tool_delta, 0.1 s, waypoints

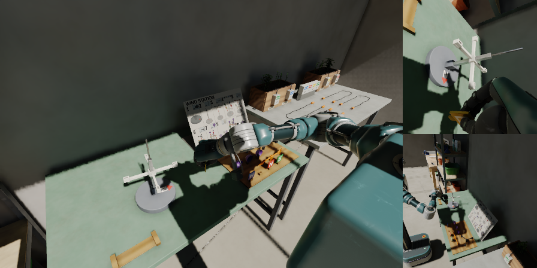R 23 487 525, 1 87 48, -100 0 3, 0, tips 15 39 124, 24 53 126, 7 53 125, -10 42 56, -22 42 51. Base. Camera 683, 1 56 83, 100 -2 0

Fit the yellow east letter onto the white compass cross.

R529583463484500472500t502514495i498492497m499493497r500500500l500500500 B500500500
